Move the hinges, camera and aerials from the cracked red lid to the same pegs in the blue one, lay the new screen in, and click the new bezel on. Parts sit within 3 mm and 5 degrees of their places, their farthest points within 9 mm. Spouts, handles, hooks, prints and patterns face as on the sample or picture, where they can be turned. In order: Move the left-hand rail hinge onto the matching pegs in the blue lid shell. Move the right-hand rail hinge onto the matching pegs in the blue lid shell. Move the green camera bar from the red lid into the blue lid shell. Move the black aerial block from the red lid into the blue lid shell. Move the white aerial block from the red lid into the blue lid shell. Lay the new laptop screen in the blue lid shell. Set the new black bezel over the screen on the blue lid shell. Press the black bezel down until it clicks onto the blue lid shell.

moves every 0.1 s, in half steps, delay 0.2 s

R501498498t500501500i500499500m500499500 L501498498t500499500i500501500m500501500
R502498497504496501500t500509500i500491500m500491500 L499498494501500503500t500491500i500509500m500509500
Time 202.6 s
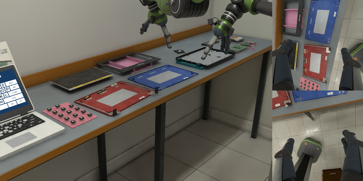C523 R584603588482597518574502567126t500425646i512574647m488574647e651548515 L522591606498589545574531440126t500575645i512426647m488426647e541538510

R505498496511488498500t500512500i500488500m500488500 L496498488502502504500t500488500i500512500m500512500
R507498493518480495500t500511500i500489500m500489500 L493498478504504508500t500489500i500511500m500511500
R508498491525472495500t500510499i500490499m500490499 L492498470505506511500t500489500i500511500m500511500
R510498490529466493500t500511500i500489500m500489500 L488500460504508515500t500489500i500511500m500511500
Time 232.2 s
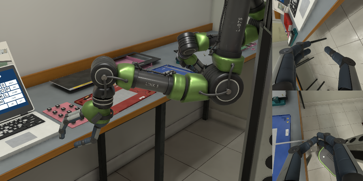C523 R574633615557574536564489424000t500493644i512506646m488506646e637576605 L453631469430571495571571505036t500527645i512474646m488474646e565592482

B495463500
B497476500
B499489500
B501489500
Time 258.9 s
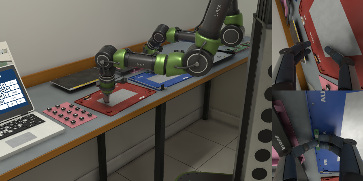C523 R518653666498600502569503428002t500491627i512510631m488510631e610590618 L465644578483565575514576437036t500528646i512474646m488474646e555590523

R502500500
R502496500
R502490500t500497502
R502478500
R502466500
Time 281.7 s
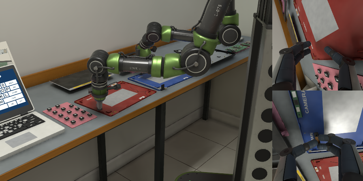C523 R509645644500600500568500427000t500492629i512510632m488505628e607591625 L459644563484565575513576437036t500527646i512474646m488474646e551589520

hold
hold
R490490508500504500500
R480484516500506500500
R467500527501510502500
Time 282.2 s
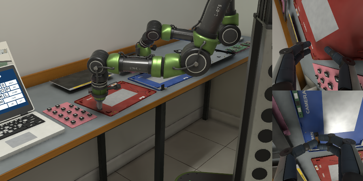C523 R509644645500600500568500427000t500492629i512510632m488505628e606591625 L459644563484565574513576437036t500527646i512474646m488474646e551589520

R459524533501512502500
R466530529502512500500t500503498i500493496
R477522517
R490510508500504500500
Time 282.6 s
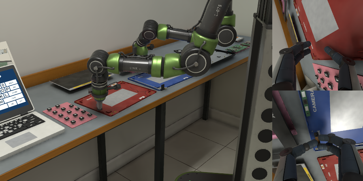C523 R503646650499600500563501423000t500492629i512510632m488505628e600592625 L459644563484565574513576437036t500527646i512474646m488474646e551589520

R496504501
R498502500
hold
hold
R498506500
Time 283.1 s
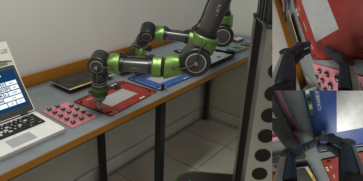C523 R502647651499600500562501422000t500491629i512509631m488505628e599592625 L459644563484565574513576437036t500527646i512474646m488474646e551589520

R498512500498502500500
R498516500
R498518500
R499516498
R499514498
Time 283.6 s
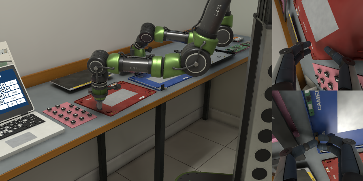C523 R502649651499600499561500421000t500491629i512509631m488505628e598592625 L459644563484565574513576437036t500527646i512474646m488474646e551589520

R499512498 Lt500529500
R498512500
R498512500
R498510500 Lt500529501
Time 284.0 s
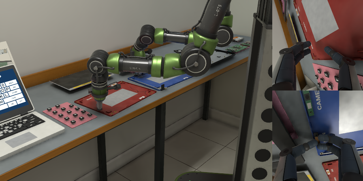C523 R502651651499600499561500421000t500491629i512509631m488505628e598592625 L459645563484565574513576437036t500527645i512474646m488474646e551589520

R499508498
hold
hold
Rt500502499i500495497
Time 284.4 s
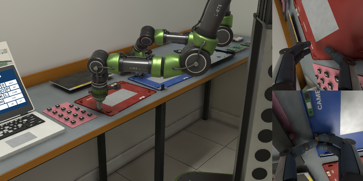C523 R502652651499600499561500421000t500491629i512510631m488505628e598592625 L459645563483565575513576437036t500527645i512474646m488474646e551589520

R499504498t500501500i500498499
R499502498t500499500i500501500m500501500
Rt500497500i500502500m500502500
R500500500t500496500i500504500m500504500 Lt500529502
R500498500i500503500
R498494500t500497501
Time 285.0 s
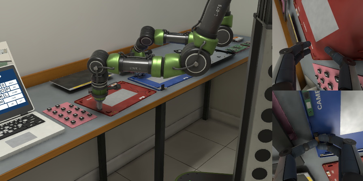C523 R502652651499600499561500421001t500491628i512511631m488506628e598592625 L459645563484565575513576437036t500527645i512474646m488474646e551589520

R498488500t500498501
R499478498m500502501
R499468498m500502501
R499464498i500499500m500503502
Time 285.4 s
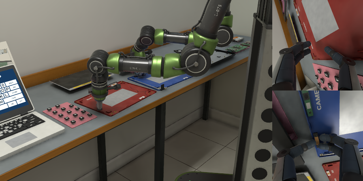C523 R502651651499600499561500421007t500487629i512513631m488509629e598592625 L459644563484565575513576437036t500527645i512474646m488474646e551589520

R499466498t500499501
R499476498
R499484498
R498492500
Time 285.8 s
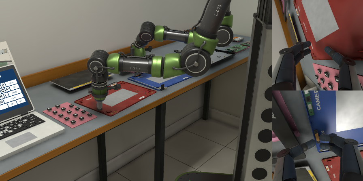C523 R502646651499600499561500421008t500487629i512513631m488512630e598592625 L459644563484565575513576437036t500527645i512474646m488474646e551589520

hold
hold
hold
R492480490500498500500 L504494499
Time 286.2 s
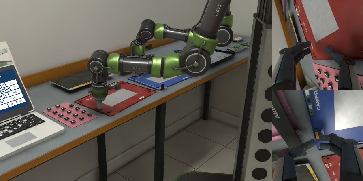C523 R502644651499600499561500421009t500486630i512512631m488512630e598592625 L459644563484565575513576437036t500527645i512474646m488474646e551589520

R479464475500494498500 L507470506
R455466446500488498500 L517456533t500527501
R433482420500484498500 L528452564t500520499
R419498401500482500500 L539460598t500509499
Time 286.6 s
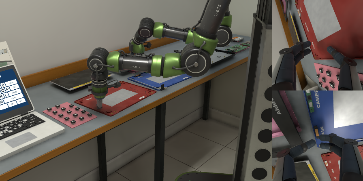C523 R499641648499600499563500423009t500486630i512512631m488512630e596592626 L460641564484565574514576437052t500543648i512474646m488474646e552589521

R412506393500480500500 L544468617502500500500t500491500
R409510390500480500500 L548480627t500478499
R410512392500480500500 L546488626t500478499
R423518408500484500500 L539498606t500485498
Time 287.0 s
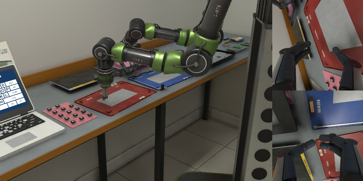C523 R485641631500600500571500430009t500486630i512512631m488512630e583592626 L466635581484565574514576437052t500543647i512474646m488474646e555590524

R441524428500486500500 L530508581t500492499
R465522455 L520512548
R485516478 L511512523
hold
